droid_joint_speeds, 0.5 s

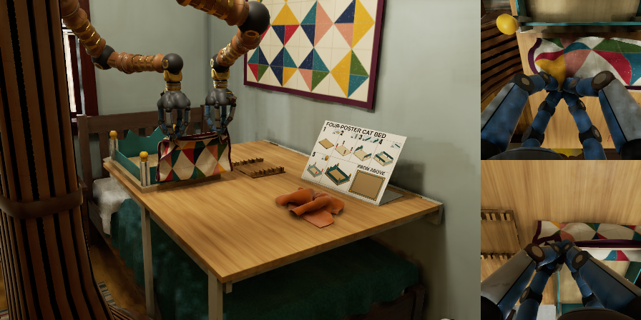R joints 21 75 -111 86 75 -69 -53, 664 -11 256, 0 -1 -100, -55 83 0, 7, tips 0 -4 179, 10 2 184, -1 22 178, -12 -2 176. L joints 41 52 -110 118 48 -93 -64, 455 32 258, 0 0 -100, 84 55 0, 8, tips 0 17 175, 18 1 178, 0 -11 178, -12 5 179. Torso joints 671. Base. Camera -493 -1335 645, 67 69 -29, 72 -69 2

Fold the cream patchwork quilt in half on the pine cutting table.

[0.07, -0.08, -0.11, -0.05, -0.07, 0.13, -0.06, 1.00, 0.000, 0.000, 0.000, 0.000, 0.000, 0.000, 0.000, 0.000, 0.000, 0.000, 0.000, 0.000, -0.13, -0.11, -0.05, -0.20, -0.11, 0.11, 0.00, 1.00, 0.000, 0.000, 0.000, 0.000, 0.000, 0.000, 0.000, 0.000, 0.000, 0.000, 0.000, 0.000, 0.001, 0.000, 0.000, 0.000]
